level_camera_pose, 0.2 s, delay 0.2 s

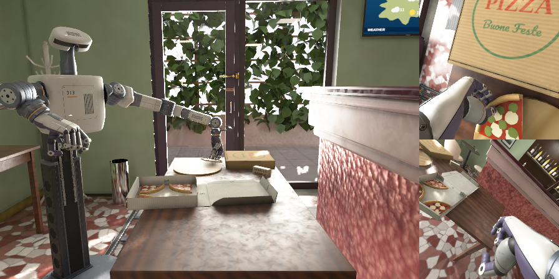R -415 199 826, 8 100 1, 99 -8 8, 28, tips 16 17 107, 16 77 108, 6 44 74, -9 40 66, -21 39 60. L 22 430 1687, -39 76 -51, -46 -65 -61, 10, tips 15 -36 124, 21 -61 125, 4 -60 126, -12 -55 121, -28 -58 110. Base. Camera 1282, 0 18 98, 100 1 0
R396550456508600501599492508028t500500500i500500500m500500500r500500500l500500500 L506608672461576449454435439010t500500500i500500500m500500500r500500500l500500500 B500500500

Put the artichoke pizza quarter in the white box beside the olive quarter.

R396550456508600501599492508029 L505602672461576449454436439000t501485495i499510497m500505497
